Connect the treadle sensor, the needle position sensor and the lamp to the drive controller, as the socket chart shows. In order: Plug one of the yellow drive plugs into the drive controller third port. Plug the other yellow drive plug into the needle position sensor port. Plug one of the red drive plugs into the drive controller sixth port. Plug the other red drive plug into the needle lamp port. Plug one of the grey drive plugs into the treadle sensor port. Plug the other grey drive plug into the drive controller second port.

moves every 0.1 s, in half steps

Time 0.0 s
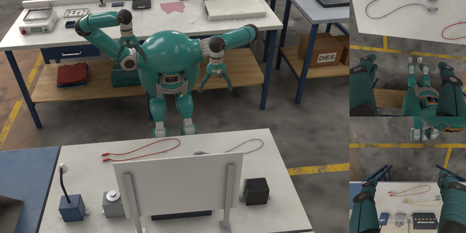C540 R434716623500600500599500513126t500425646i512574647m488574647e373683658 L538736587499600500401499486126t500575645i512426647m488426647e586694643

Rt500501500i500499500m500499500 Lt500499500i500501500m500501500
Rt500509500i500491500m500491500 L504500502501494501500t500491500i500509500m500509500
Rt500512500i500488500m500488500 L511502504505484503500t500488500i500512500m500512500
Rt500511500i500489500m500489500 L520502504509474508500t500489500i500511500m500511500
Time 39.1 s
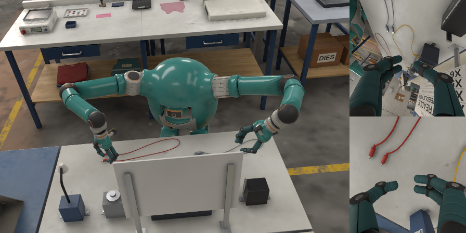C540 R409781516500600499578500438028t500474630i512519631m488519631e364727575 L557740492436576512522532408024t500521645i512480646m488480646e617714554

R486502529501526499500t500505499i500498499m500498499
R486502526501526499500t500503500i500500499m500500499
R484506527501528501500t500502499i500497499m500498499
R484506527500528500500t500506497i500495498m500495498
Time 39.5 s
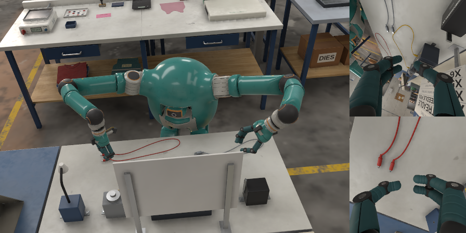C540 R406782522500600500564500423022t500479629i512518630m488518630e361725582 L557740492437576512522532408024t500521645i512480646m488480646e617713554

R484508527500528500500t500501499i500499500m500499500
R484512527501528499500t500500501i500502501m500502501
R486516526501526499500
R487524525500524500500
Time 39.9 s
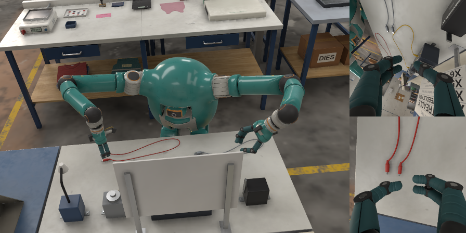C540 R403784528500600500546500411020t500481629i512517630m488518630e359725589 L557740492436576512522532408024t500521645i512480646m488480646e617713554

R489532521500520500500
R492534512500514500500
R496530504
R500522500
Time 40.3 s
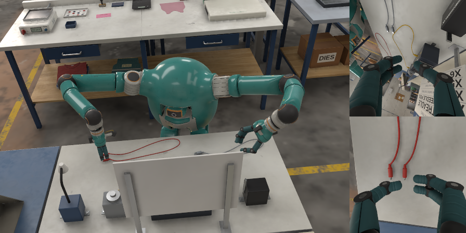C540 R401791531500600500537500407021t500480629i512518631m488518631e358726592 L557740492437576512522532408024t500521645i512480646m488480646e617713554

R500516500
R500508500
R500504500
hold
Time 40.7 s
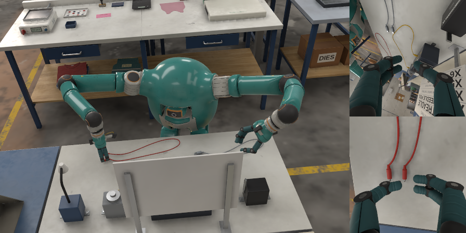C540 R401793531500600500537500407021t500480629i512518631m488518631e357726592 L557740492437576512522532408024t500521645i512480646m488480646e617713554

hold
hold
R504508502504502502500
R508520506507502502500
